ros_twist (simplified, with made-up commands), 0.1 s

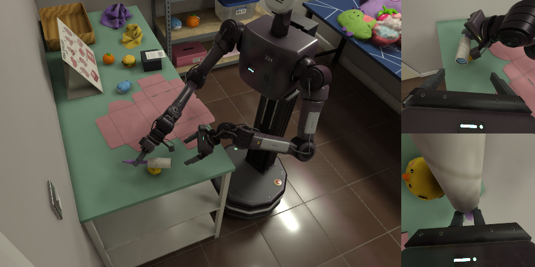R 725 -145 863, 82 2 -58, 50 48 72, 21. L 545 -14 918, 59 -50 -64, -65 -76 0, 110. Base. Camera 1131 624 2015, -48 -46 -75, -73 69 4

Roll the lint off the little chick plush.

right_twist: {linear: {x: 0.025, y: 0.020, z: -0.045}, angular: {x: 0.00, y: 0.00, z: 0.00}}
right_gripper: {position: 0.000}
left_twist: {linear: {x: 0.000, y: 0.000, z: 0.000}, angular: {x: 0.00, y: 0.00, z: 0.00}}
left_gripper: {position: 0.110}
cmd_vel: {linear: {x: 0.000, y: 0.000}, angular: {z: 0.00}}
